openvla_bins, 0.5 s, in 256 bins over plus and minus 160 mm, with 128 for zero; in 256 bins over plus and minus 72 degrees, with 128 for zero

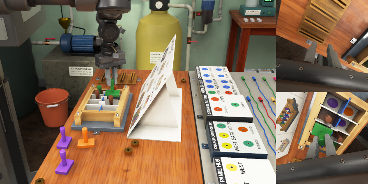R -105 -41 1175, 1 89 45, -84 25 -47, 16. L -150 -159 1422, 2 89 45, 19 44 -88, 27. Base. Camera 624, -2 -89 -45

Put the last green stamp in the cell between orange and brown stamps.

128 154 142 128 128 128 15 128 128 128 128 128 128 63 128 128 128
